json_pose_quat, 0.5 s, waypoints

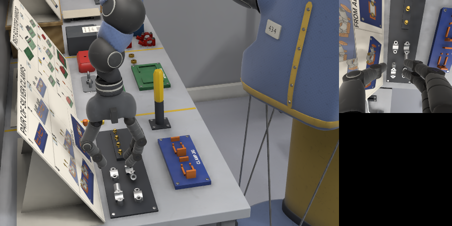R 754 33 91, -1 0 -100, -92 39 1, 41, tips 0 -34 176, 15 30 178, -15 30 178. Base. Camera 1287 977 813, -52 -70 -49, -80 60 -2
{"arm": {"position": [0.754, 0.033, 0.091], "rotation": [0.004, 0.550, -0.835, -0.002], "gripper": 0.041, "thumb": [0.000, -0.034, 0.176], "index": [0.015, 0.030, 0.178], "middle": [-0.015, 0.030, 0.178]}, "base": [0.000, 0.000, 0.000]}

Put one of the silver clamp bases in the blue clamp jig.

{"arm": {"position": [0.772, 0.052, 0.055], "rotation": [-0.002, 0.550, -0.835, -0.001], "gripper": 0.021, "thumb": [0.000, -0.021, 0.175], "index": [0.015, 0.018, 0.177], "middle": [-0.015, 0.018, 0.177]}}
